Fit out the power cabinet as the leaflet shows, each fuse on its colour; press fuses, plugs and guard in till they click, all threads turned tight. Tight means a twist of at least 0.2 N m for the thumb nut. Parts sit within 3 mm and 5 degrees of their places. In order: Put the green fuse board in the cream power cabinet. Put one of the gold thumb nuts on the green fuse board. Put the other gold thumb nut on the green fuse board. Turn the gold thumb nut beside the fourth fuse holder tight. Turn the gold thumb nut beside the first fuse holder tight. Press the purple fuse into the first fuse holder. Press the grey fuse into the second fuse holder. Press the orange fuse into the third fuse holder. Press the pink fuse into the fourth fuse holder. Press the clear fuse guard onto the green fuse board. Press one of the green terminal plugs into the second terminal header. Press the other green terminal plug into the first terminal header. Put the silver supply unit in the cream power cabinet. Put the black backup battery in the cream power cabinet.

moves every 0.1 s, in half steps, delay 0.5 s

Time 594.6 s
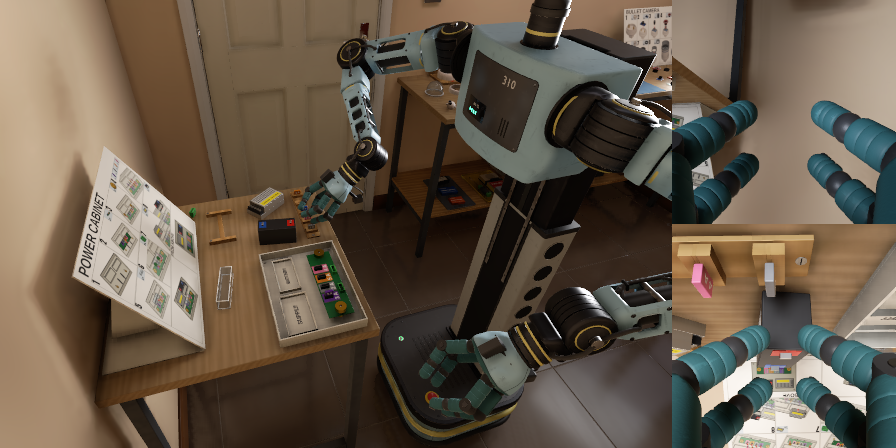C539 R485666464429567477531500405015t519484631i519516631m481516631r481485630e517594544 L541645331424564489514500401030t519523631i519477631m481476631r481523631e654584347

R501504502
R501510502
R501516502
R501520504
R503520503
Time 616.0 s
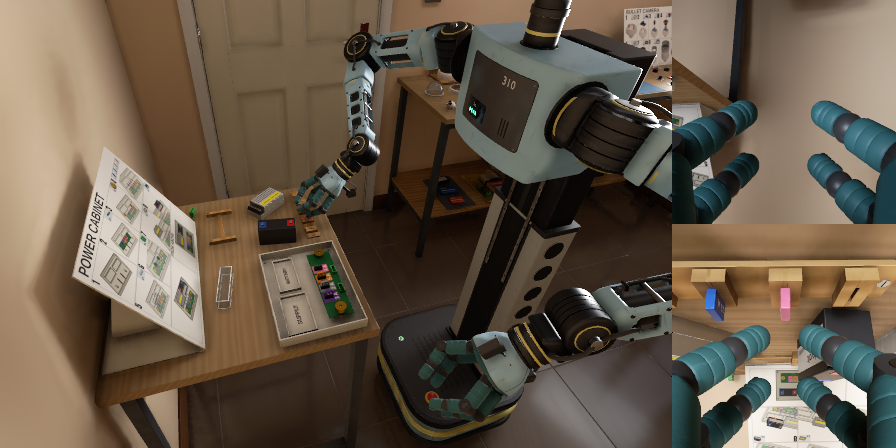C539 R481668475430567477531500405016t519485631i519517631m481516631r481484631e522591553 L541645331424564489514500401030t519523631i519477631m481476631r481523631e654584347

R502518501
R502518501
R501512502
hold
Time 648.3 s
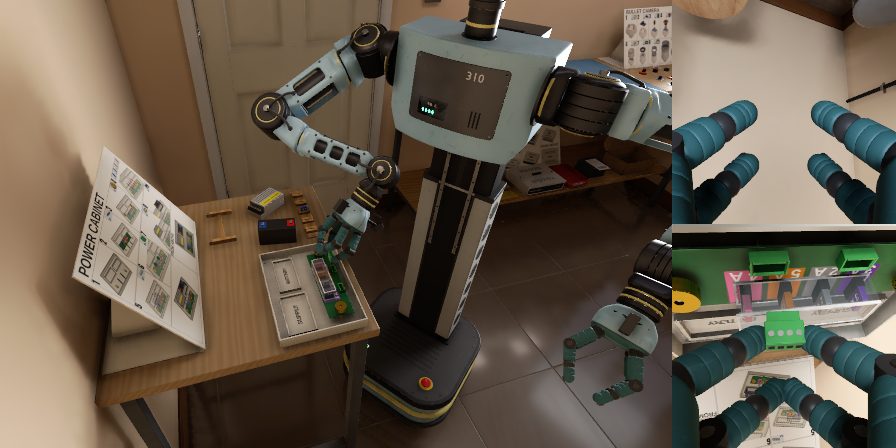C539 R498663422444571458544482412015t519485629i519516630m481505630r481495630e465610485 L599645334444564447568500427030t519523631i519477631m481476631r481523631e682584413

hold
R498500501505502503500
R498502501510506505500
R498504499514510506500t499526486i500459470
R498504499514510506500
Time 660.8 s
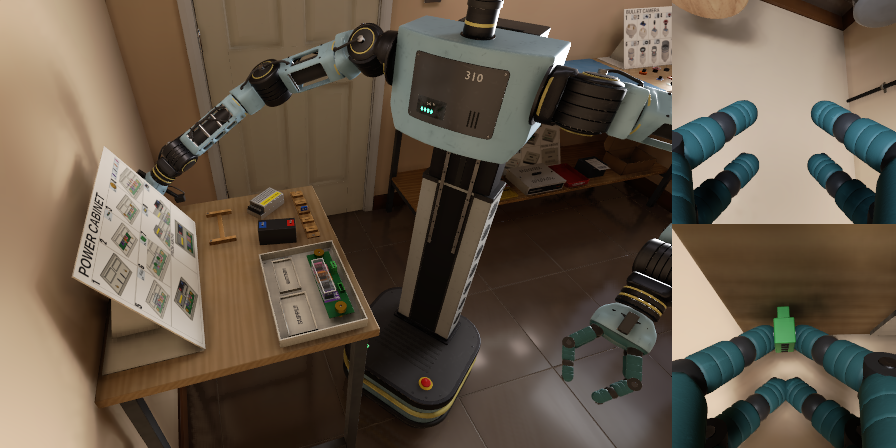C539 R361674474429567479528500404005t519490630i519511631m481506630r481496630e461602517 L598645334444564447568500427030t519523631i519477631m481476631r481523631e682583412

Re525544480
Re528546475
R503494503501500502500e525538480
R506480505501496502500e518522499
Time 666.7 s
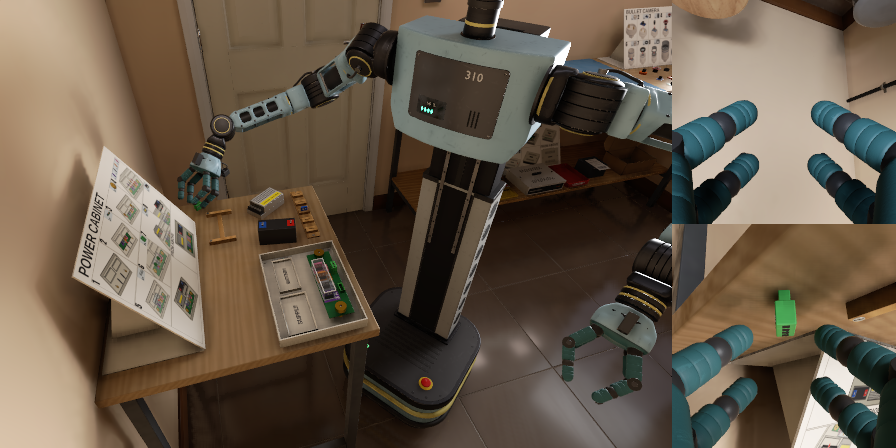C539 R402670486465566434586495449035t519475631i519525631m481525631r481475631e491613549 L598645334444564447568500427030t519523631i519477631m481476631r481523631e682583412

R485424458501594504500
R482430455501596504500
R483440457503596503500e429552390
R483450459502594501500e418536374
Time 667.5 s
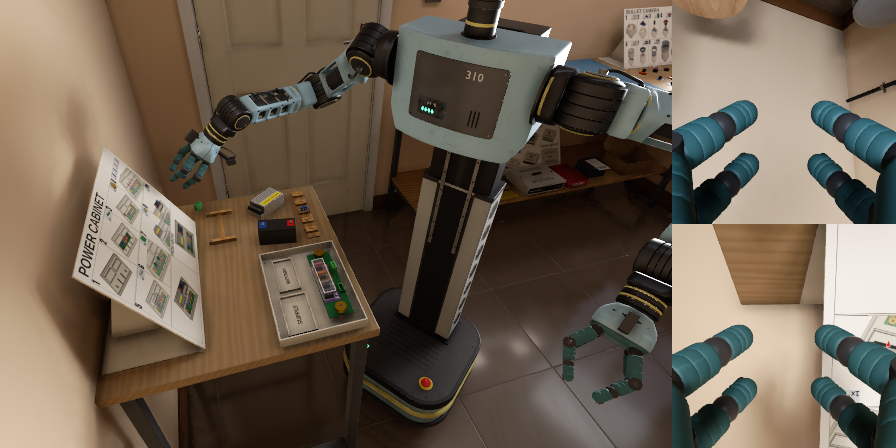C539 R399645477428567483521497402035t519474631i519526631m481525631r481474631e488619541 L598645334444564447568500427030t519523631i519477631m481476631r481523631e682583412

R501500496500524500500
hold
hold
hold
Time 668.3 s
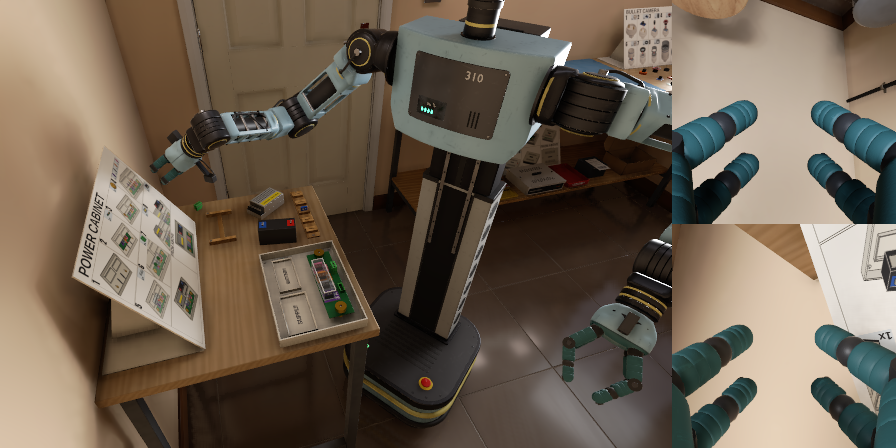C539 R397639472433567532457500410035t519474631i519526631m481525631r481474631e475623516 L598645334444564447568500427030t519523631i519477631m481476631r481523631e682583413

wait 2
R501500502
B495506494
B487517482
B477530468
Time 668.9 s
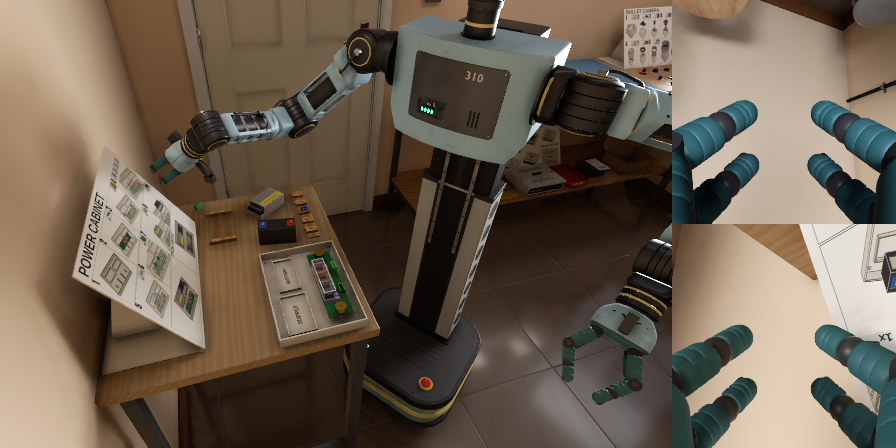C539 R397640472433567532458500409035t519474631i519526631m481525631r481474631e475623516 L598645334444564447568500427030t519523631i519477631m481476631r481523631e682583412

B472537460
B471538460
B477531468
B486518481
hold
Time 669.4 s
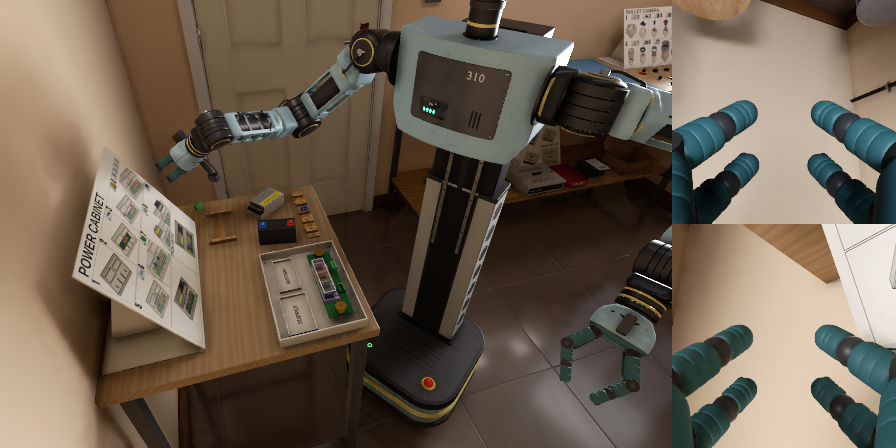C539 R403641480435567535453500412035t519474631i519526631m481525631r481474631e485623521 L598645334442565450565499424030t519523631i519477631m481476631r481523631e686583408

hold
hold
hold
hold
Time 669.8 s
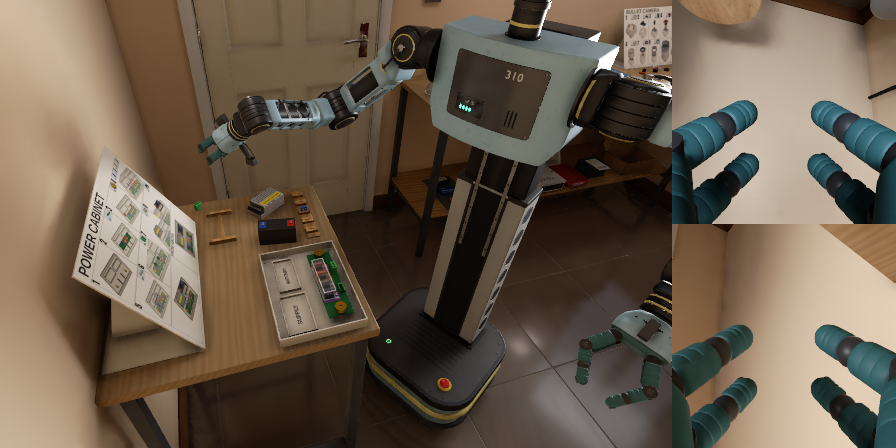C539 R423638496437566540446499416035t519474631i519526631m481525631r481474631e505623529 L604645332437564456558500418030t519523631i519477631m481476631r481523631e695583398

hold
hold
hold
hold
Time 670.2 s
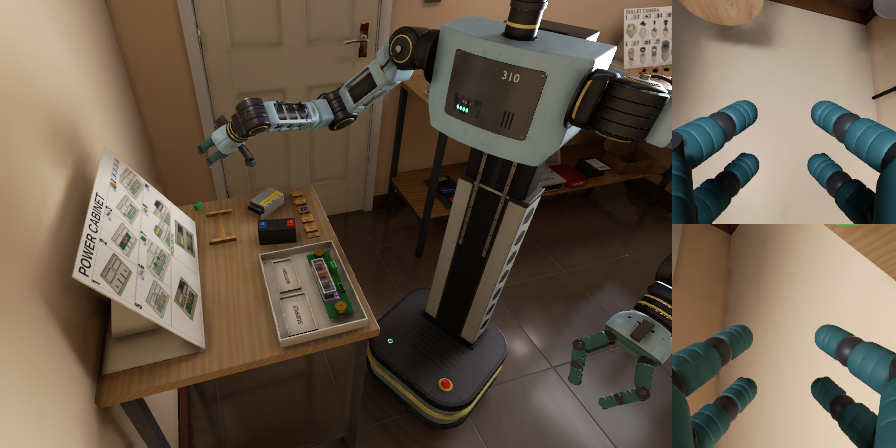C539 R420640496438567540445500416035t519474631i519526631m481525631r481474631e504623529 L601645333438564456558499418030t519523631i519477631m481476631r481523631e695583398

hold
R503498503
hold
R498502501
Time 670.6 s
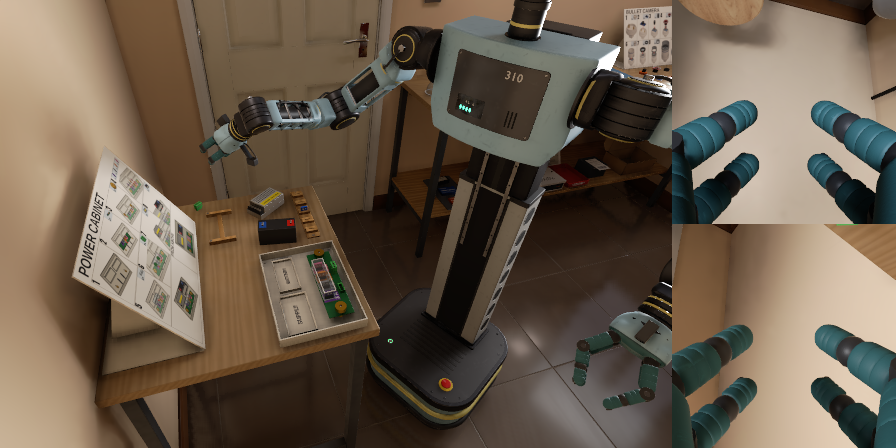C539 R421640496438567541445500416035t519474631i519526631m481525631r481474631e505623529 L601645332438564456558500418030t519523631i519477631m481476631r481523631e695583398

R484514495
R465532488
R442556480
R425576475
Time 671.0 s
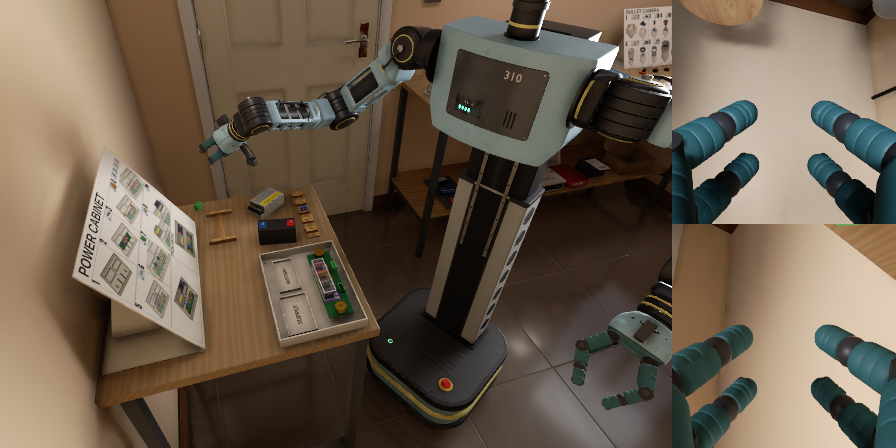C539 R421640496438567541445500416035t519474631i519526631m481525631r481474631e505623529 L601645332438564456558500418030t519523631i519477631m481476631r481523631e695583398

R423590473
R434594476
R457590484498496501500
R476578491
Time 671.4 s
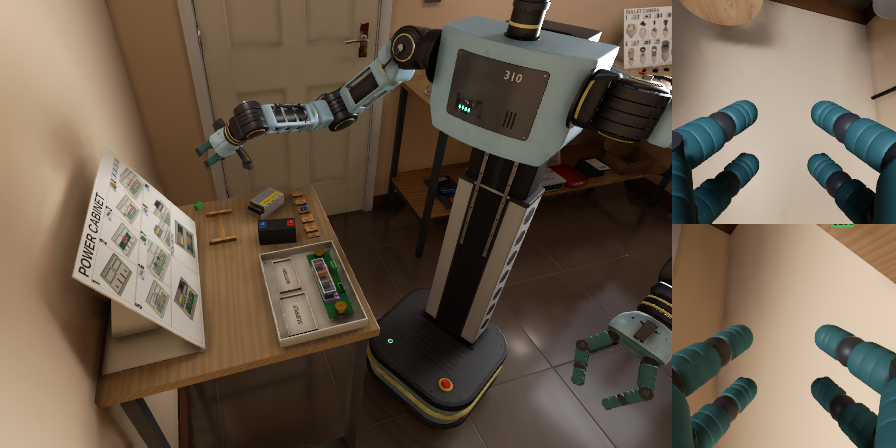C539 R415644494438567541445500416035t519474631i519526631m481525631r481474631e503623525 L601645332438564456558500418030t519523631i519477631m481476631r481523631e695583398

R491560497
R498542499
R501524502
hold
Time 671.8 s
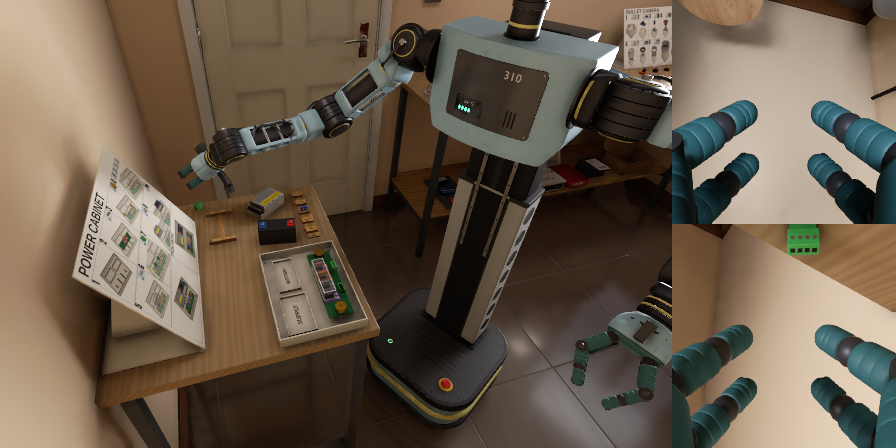C539 R403660490438567541445501417035t519474631i519526631m481525631r481474631e499621513 L601645332438564456558500418030t519523631i519477631m481476631r481523631e695583398

hold
hold
hold
hold
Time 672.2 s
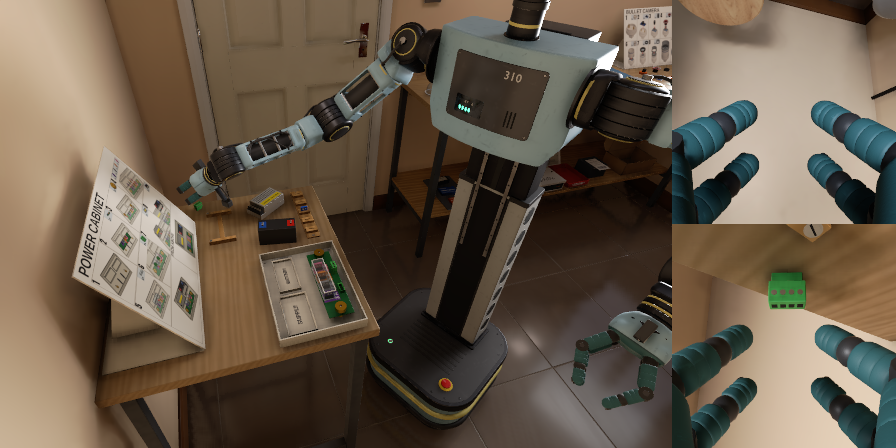C539 R402669489438567540446500416035t519474631i519526631m481525631r481474631e499622510 L601645332438564456558500418030t519523631i519477631m481476631r481523631e695583398

hold
R500496500
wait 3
R502502499
R501506498500498500500
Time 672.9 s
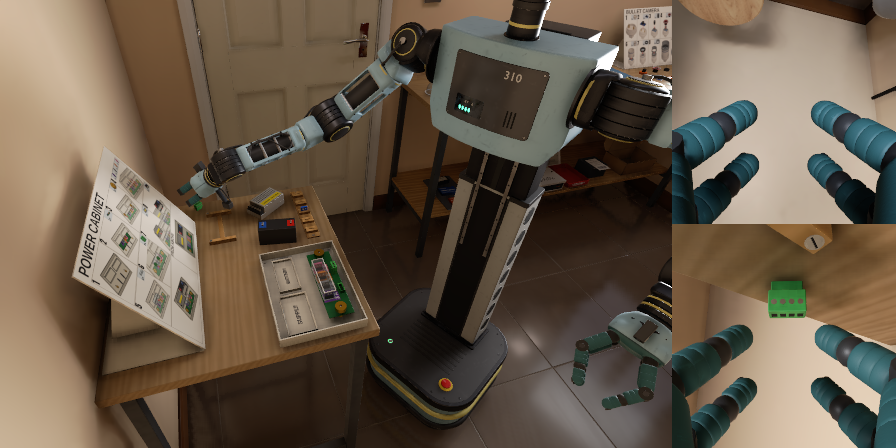C539 R402669490437567540446500416035t519474631i519526631m481525631r481474631e499622510 L601645332438564456558500418030t519523631i519477631m481476631r481523631e695583398

R501512498
R502518499
R502522501
R502522501
R501516502
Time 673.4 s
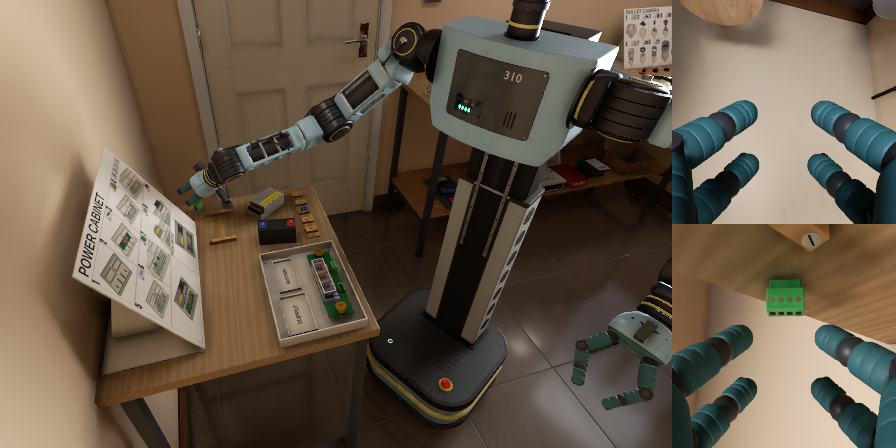C539 R402670489437567540446500416035t519474631i519526631m481525631r481474631e499622510 L601645332438564456558500418030t519523631i519477631m481476631r481523631e695583398

hold
hold
hold
Rt500506500i500495500m500495500r500505500
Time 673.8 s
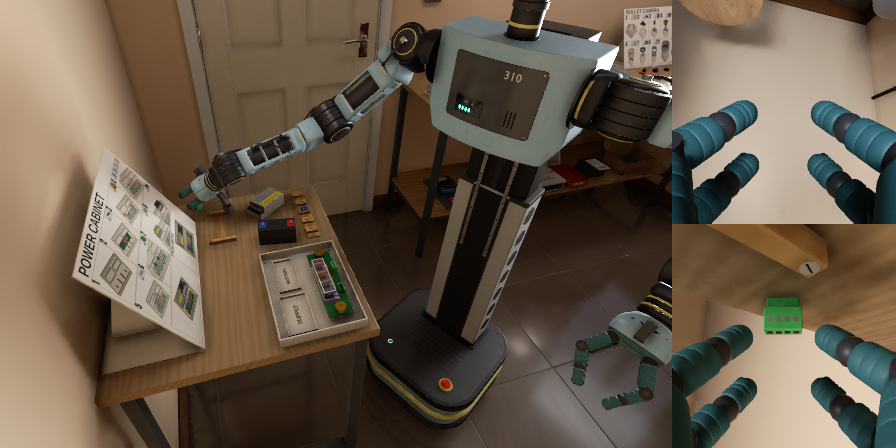C539 R402673489437567540447500415035t519474631i519526631m481525631r481474631e500622509 L601645332438564456558500418030t519523631i519477631m481476631r481523631e695583398

hold
Rt500506500
Rt500506500i500496500m500496500r500505500
Rt500506500i500496500m500496500r500505500
Rt500506499i500496500m500496500
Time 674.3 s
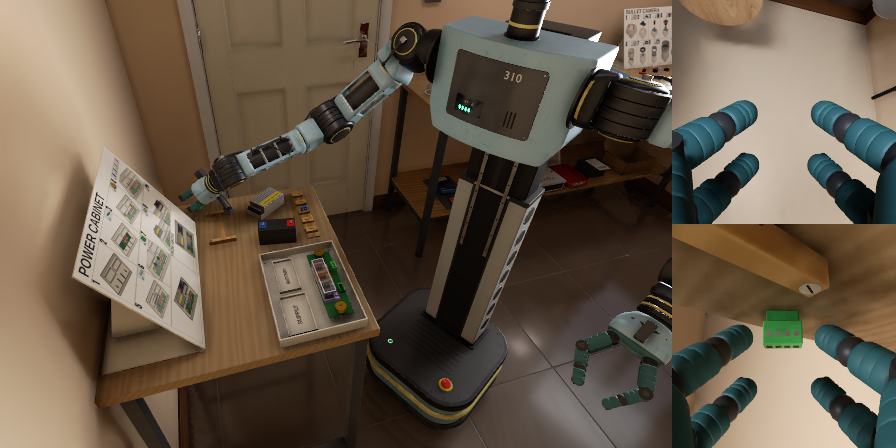C539 R402674489437567539447500415033t519476631i519525631m481524631r481475631e500622508 L601645332438564456558500418030t519523631i519477631m481476631r481523631e695583398

Rt500501499i500501500m500496500r500505500
Rm500496500r500504500
Rm500496500r500505500
Ri500499500m500496500r500505500
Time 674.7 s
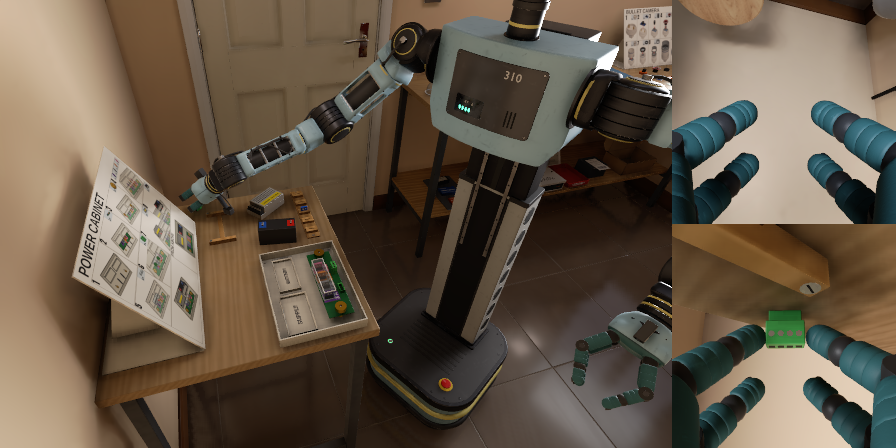C539 R402674489437567539447500415020t519484632i519520631m481519631r481481631e500622508 L601645332438564456558500418030t519523631i519477631m481476631r481523631e695583398

Rt500499500m500496500r500505500
Rm500496500r500505500
Rm500496500r500505500
Rm500496500r500505500
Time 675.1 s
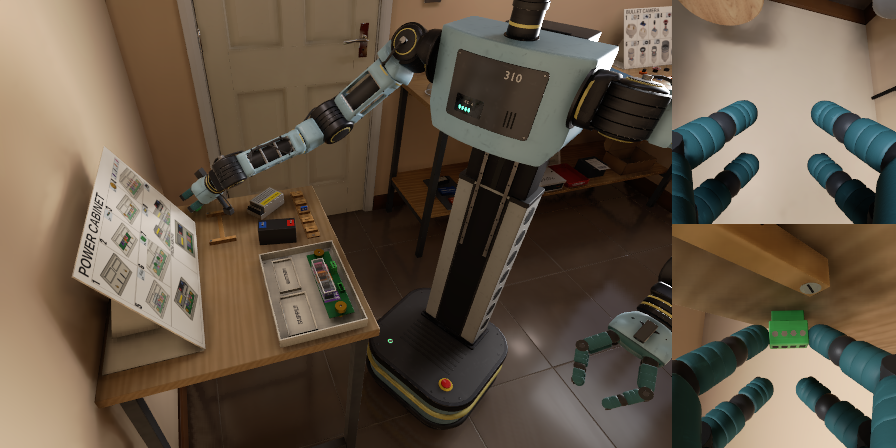C539 R402674489437567539447500415021t519484631i519521631m481514631r481486631e500622508 L601645332438564456558500418030t519523631i519477631m481476631r481523631e695583398

Rm500496500
Rm500495500
Rt500511496i500482494m500484492r500516492
Rt500522490i500466483m500470480r500531479
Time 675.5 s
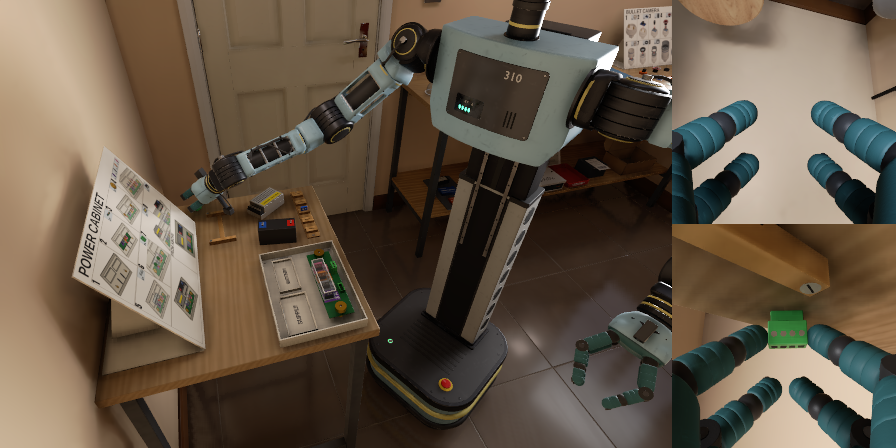C539 R402674489437567539447500415021t519483631i519521631m481509631r481493631e500622508 L601645332438564456558500418030t519523631i519477631m481476631r481523631e695583398

R502496501t500529483i500457471m500461466r500540465
R508478498500496500500m500462467
R518460490500490500500
R548446466499478502500t500526485
R581444442499466502500
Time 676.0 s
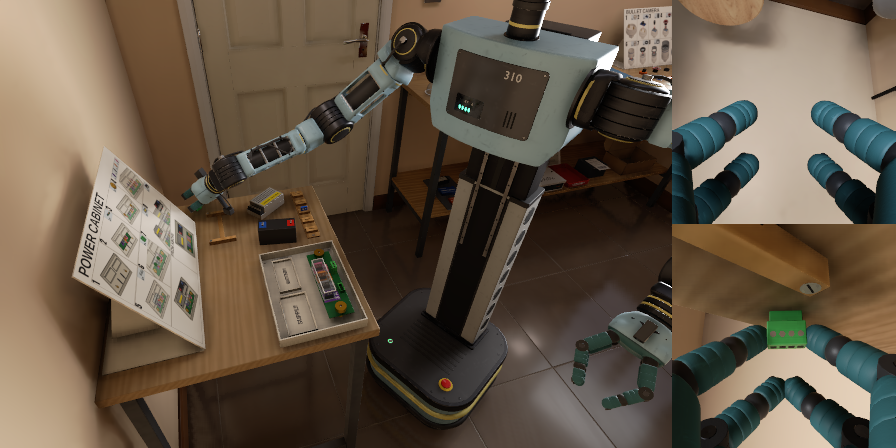C539 R402674489437567539447500415016t519485630i519518631m481506631r481495631e500622508 L601645332438564456558500418030t519523631i519477631m481476631r481523631e695583398

R608448421498462501500
R619458410498464501500
R623468404498468501500
R625474401500472500500
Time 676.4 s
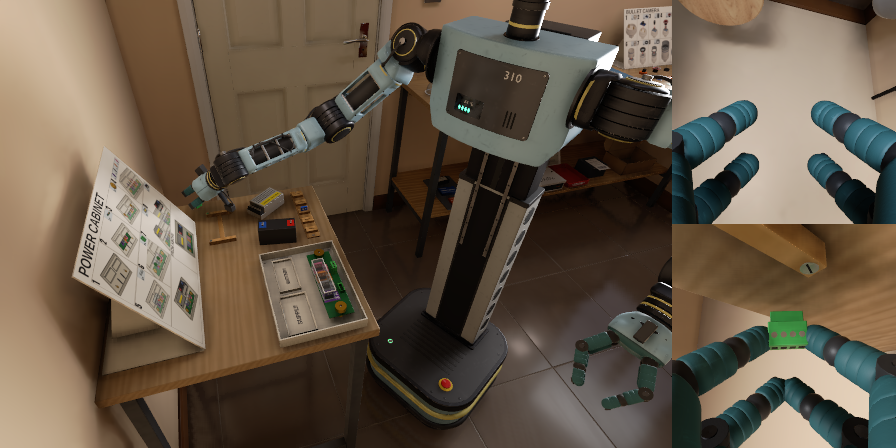C539 R405669487435567536451500413015t519487629i519518631m481505630r481496631e501624513 L601645332438564456558500418030t519523631i519477631m481476631r481523631e695583398

R627478401499474498500
R627482401499476498500
R627484403498476499500
R629486402498476501500
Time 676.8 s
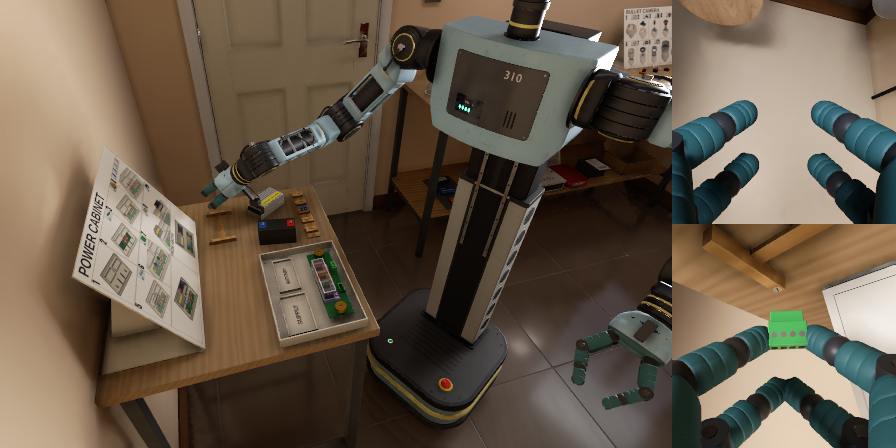C539 R424661472428566520471498404015t519487629i519518631m481505630r481496631e509628522 L602645333438564456558500418030t519523631i519477631m481476631r481523631e695583398

R629488400498476501500
R629490400498476501500
R627492401498474499500
R629494400498474499500
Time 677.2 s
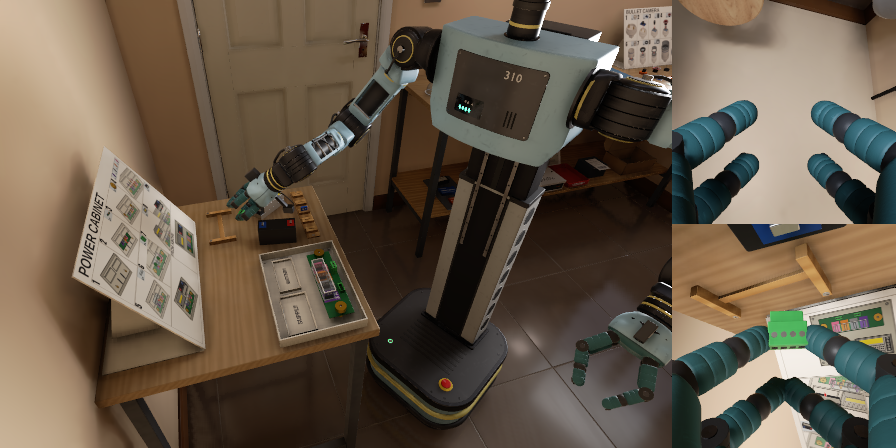C539 R445657455426567509486498401015t519487629i519518631m481505630r481496631e514632520 L601645332438564456558500418030t519523631i519477631m481476631r481523631e695583398

R627496401498472499500
R627500403498470499500i500457470
R622508406498468499500e529508450
R614518413498466499500
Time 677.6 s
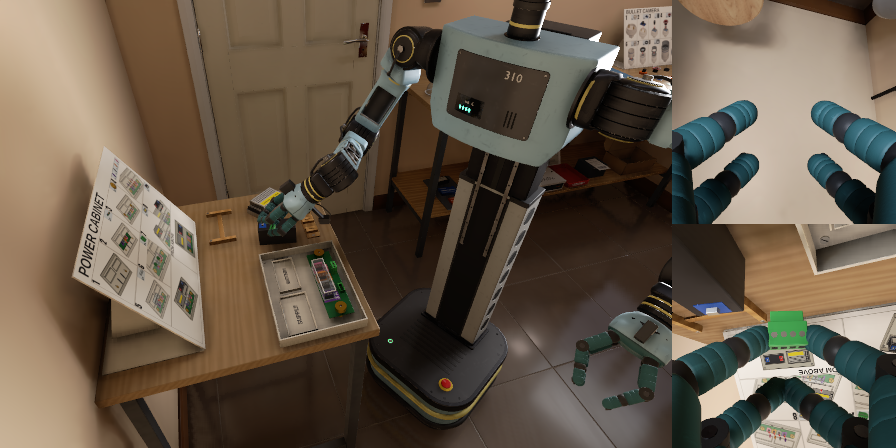C539 R470656435425567496502497400015t519487629i519518631m481505630r481496631e520636513 L602645332438564456558500418030t519523631i519477631m481476631r481523631e695583398

R594530430498466499500
R572540447498470499500
R543544470498478499500
R521542485
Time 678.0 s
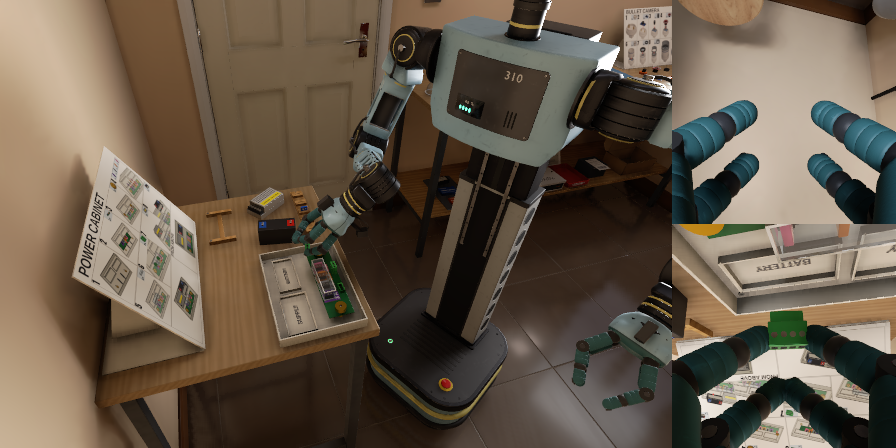C539 R489656420427567485517496402015t519487629i519518631m481505630r481496631e526639503 L602645332438564456558500418030t519523631i519477631m481476631r481523631e695583398

R507528496
R502514501
hold
hold
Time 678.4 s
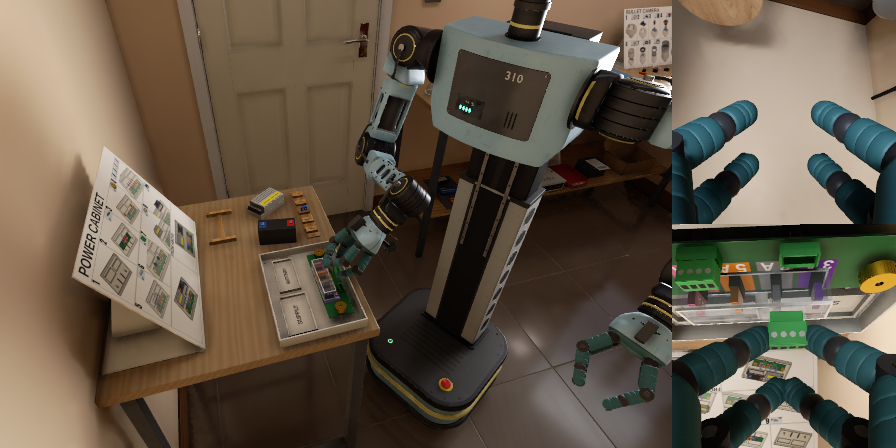C539 R503662409431566472534496406015t519487629i519518631m481505630r481496631e529639499 L602645332438564456558500418030t519523631i519477631m481476631r481523631e695584398

hold
R499500502
R497502503
R494504506
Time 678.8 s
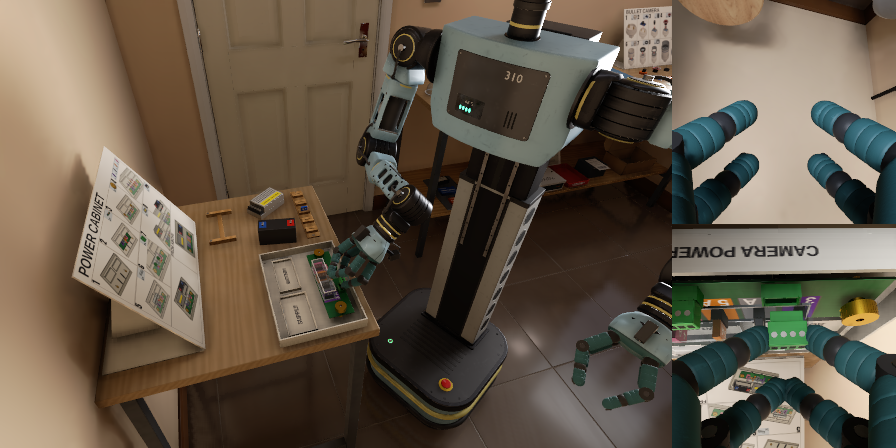C539 R504665409432567470536495407015t519487629i519518631m481505630r481496631e530639500 L602645332438564456558500418030t519523631i519477631m481476631r481523631e695584398

R495506506
R497508505
R499510502
R501510502
R501510502
R499510502
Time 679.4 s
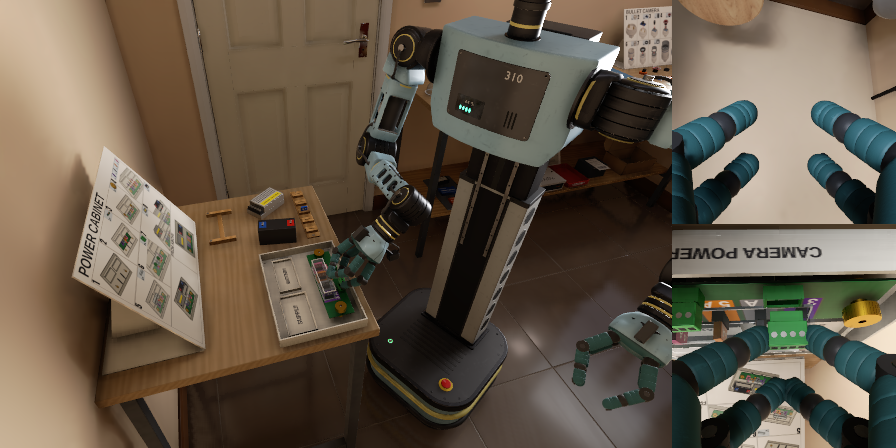C539 R504666409432567470536495407015t519487629i519518631m481505630r481496631e530639501 L602645332438564456558500418030t519523631i519477631m481476631r481523631e695584398

R499512502t500526486i500457469
R499514502501500498500
hold
hold
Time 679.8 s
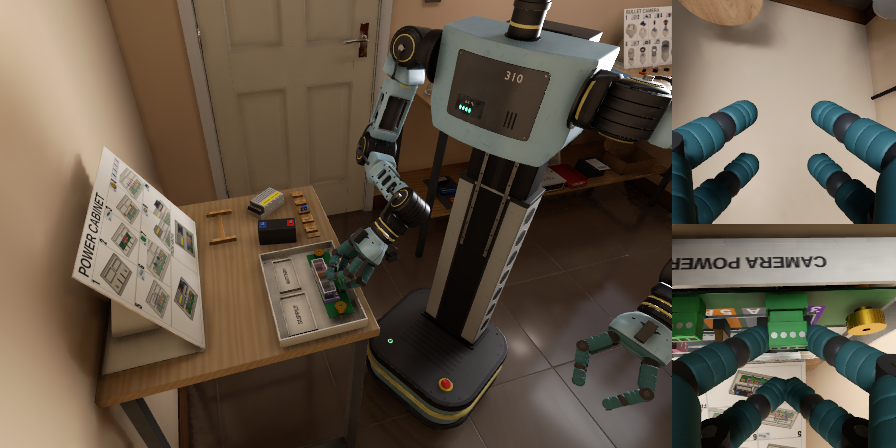C539 R504668409432567470536495407015t519487629i519518631m481505630r481496631e530640501 L602645332438564456558500418030t519523631i519477631m481476631r481523631e695583398

hold
hold
R497512503
R496516501
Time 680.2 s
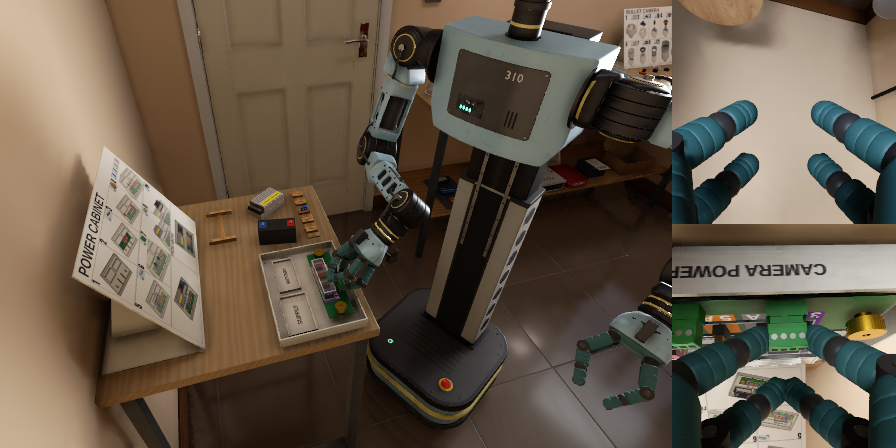C539 R504668409432567470536495407015t519487629i519518631m481505630r481496631e530640501 L602645332438564456558500418030t519523631i519477631m481476631r481523631e695583398

R496518501
R497520503
R497518503
R497520503
R496516501t500527485i500458471
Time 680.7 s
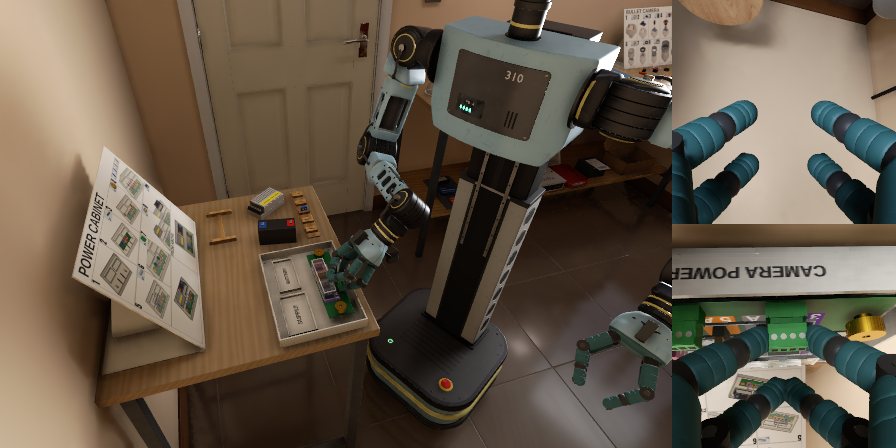C539 R504669409432567470536495407015t518487629i519518631m481505630r481496631e530640501 L602645332437564456558500418030t519523631i519477631m481476631r481523631e695584398

R496510501
R496504501
R496500501
R499498502
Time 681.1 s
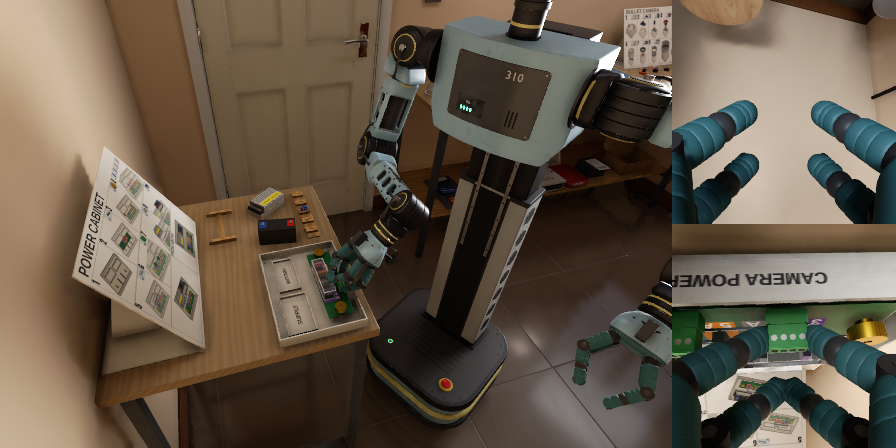C539 R504670409432567470536494407015t518487629i519518631m481505630r481496631e530640501 L602645333437564456558500418030t519523631i519477631m481476631r481523631e695583398

hold
R499500502
hold
hold
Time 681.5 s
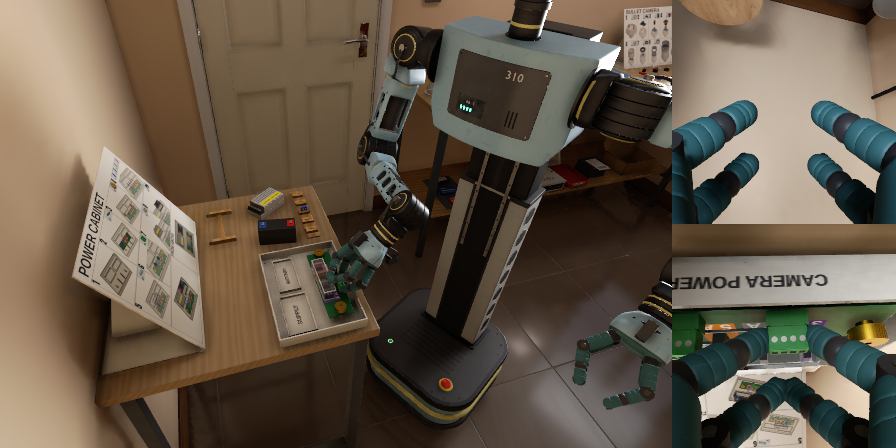C539 R504670409433568470536495407015t518487629i519518631m481505630r481496631e530640501 L602645332437564456558500418030t519523631i519477631m481476631r481523631e695584398

R499498502t500517492i500472486m500474483r500527482
Rt500503499i500495499m500495498r500505498
R499496502t500498500i500502500m500502500r500498500
Rt500496500i500503500m500503500r500496500
R498494501t500492500i500507499m500511499r500489499
R499494502t500488501i500509499m500515500r500483500
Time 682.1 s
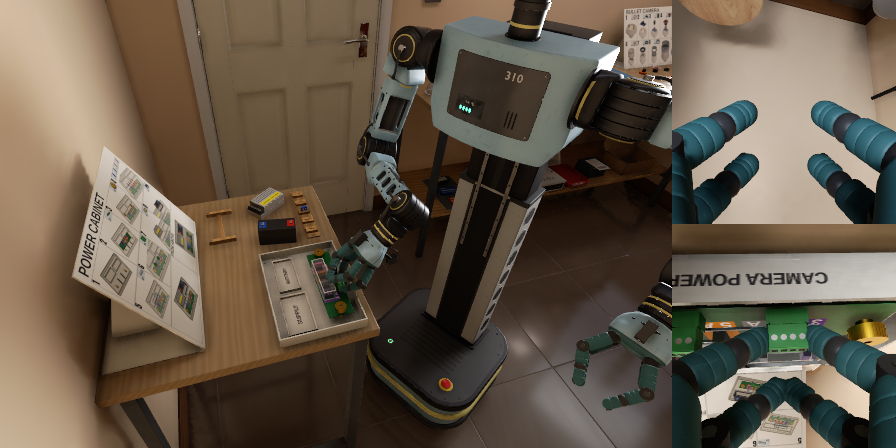C539 R504669409432568471536495407016t518486629i519519631m481506631r481495631e530640501 L602645332438564456558500418030t519523631i519477631m481476631r481523631e695584398

R501492502t500493501i500505500m500514500
R501490504t500499501i500499500
R501488502
R501484502t500501501
R499482502
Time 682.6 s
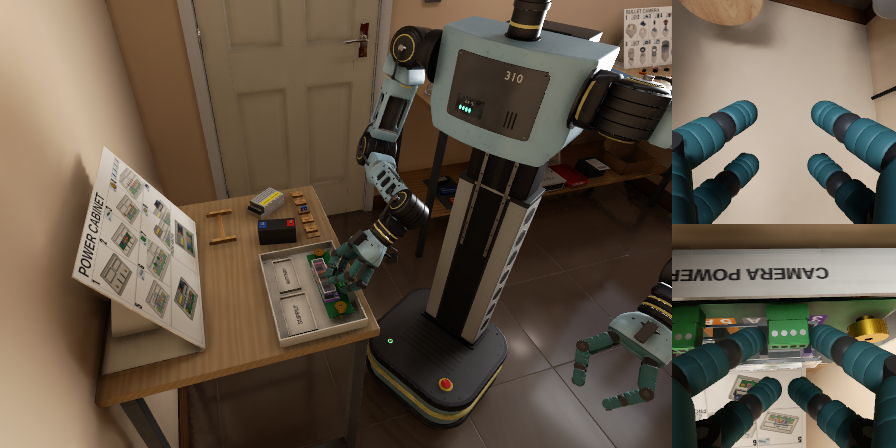C539 R503669409432568470536495407032t518478630i519525631m481515631r481485631e530640501 L601645332438564456558500418030t519523631i519477631m481476631r481523631e695584398

R499480502
R499484502
hold
hold
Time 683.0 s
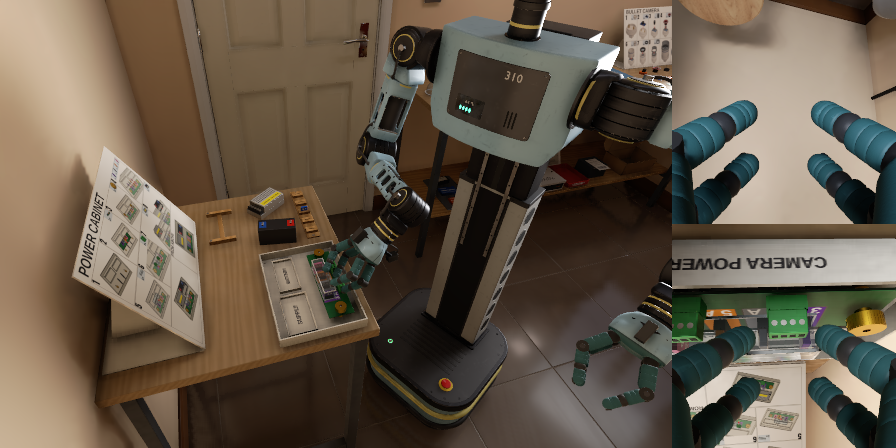C539 R503667409432568470536495407033t518476631i519525631m481524631r481476631e530640501 L602645332438564456558500418030t519523631i519477631m481476631r481523631e695584398

hold
R488492522501488502500t500494500i500505501m500506501r500494500
R473482548501478502500t500482500i500517501m500518501r500482500
R448478585501470502500t500482500i500518500m500518500r500482500
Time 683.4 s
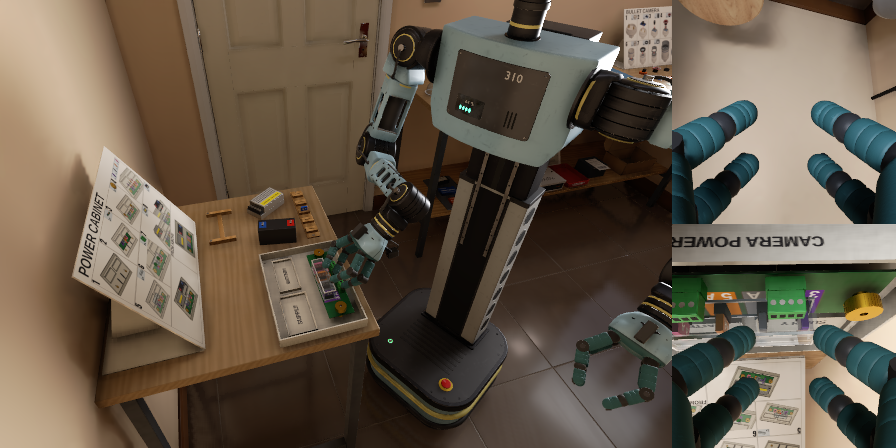C539 R503664409432568470536495407033t518476631i519525631m481524631r481476631e529639500 L602645332438564456558500418030t519523631i519477631m481476631r481523631e695584398

R429476611501470502500
R417480632502472501500i500506499
R413480639502476501500e424400669
R411484640502478501500
R412486637501480504500
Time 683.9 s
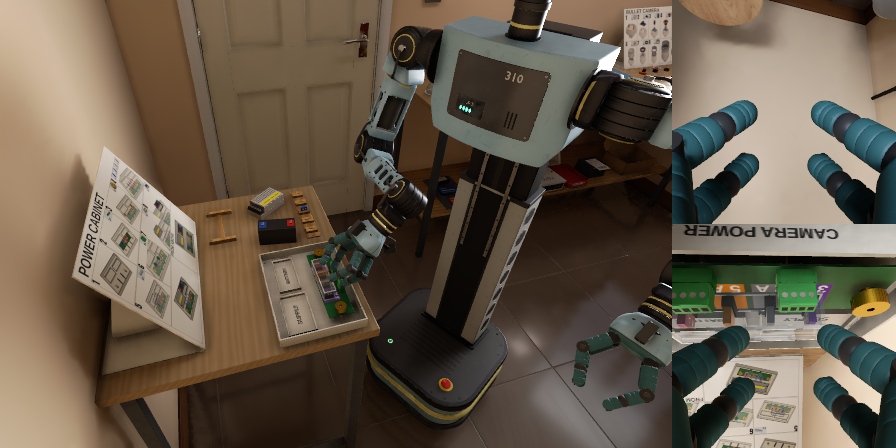C539 R501662413434567466543496410053t518465632i519534632m481534632r481466632e525638510 L602645332437564456558500418030t519523631i519477631m481476631r481523631e695584398

R421490624501482504500
R433492608501484502500
R439492596502486501500
R445494586502486501500e421260468
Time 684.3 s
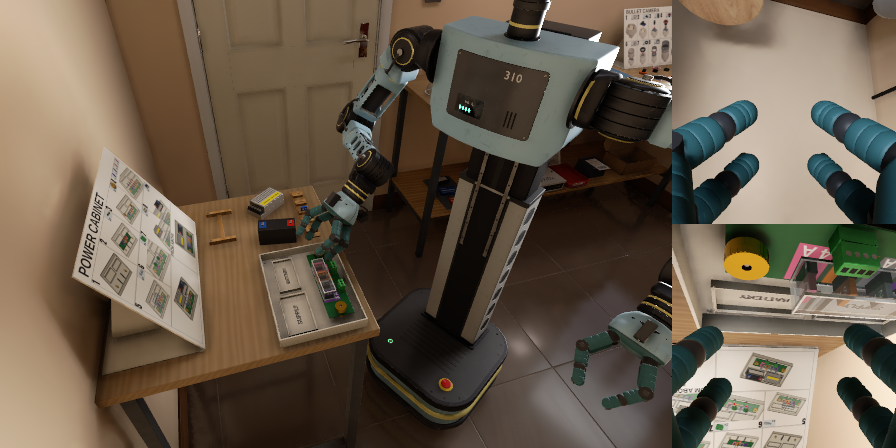C539 R487659435441567456557497418070t518457631i519543631m481543631r481458631e512623539 L601645332437564456558500418030t519523631i519477631m481476631r481523631e695583398

R446498585502484501500e440286441
R439498594502484499500e480340456
R427502612502482501500e514396492
R424508621502480501500
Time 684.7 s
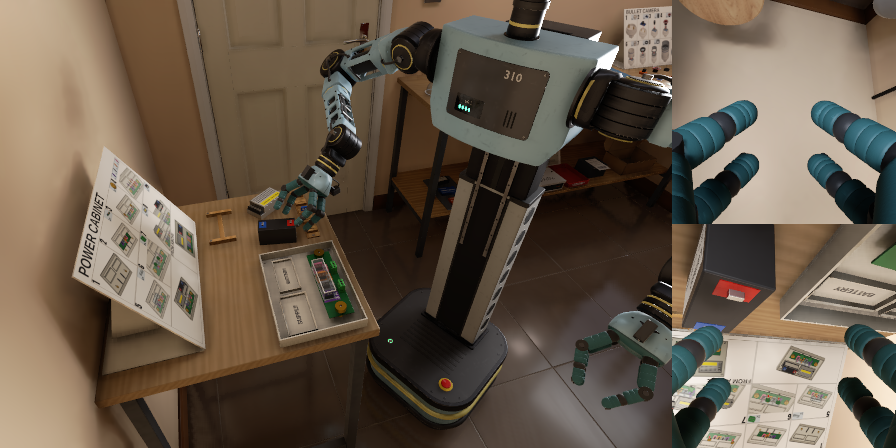C539 R473658456445566450566497425070t518457631i519543631m481543631r481457631e501590555 L601645333437564456558500418030t519523631i519477631m481476631r481523631e695583398

R432522615502478501500
R447536593502478501500
R468544560504484501500
R486542529
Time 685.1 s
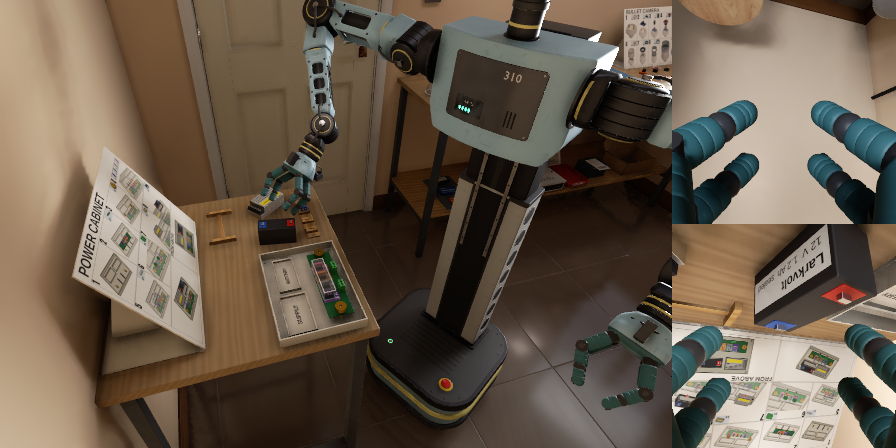C539 R463657470450566444573498432070t518457631i519543631m481543631r481457631e494559548 L601645332438564456558500418030t519523631i519477631m481476631r481523631e695583398

R497528509
R501512502500500500500
hold
hold
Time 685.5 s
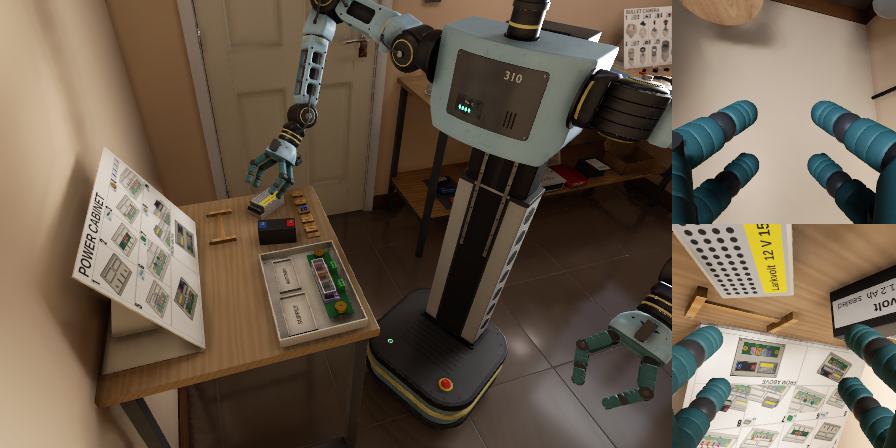C539 R452661488457566439581499442070t518457631i519543631m481543631r481457631e499561555 L601645333438564456558500418030t519523631i519477631m481476631r481523631e695583398

hold
R502502499
R501506498
R501514498
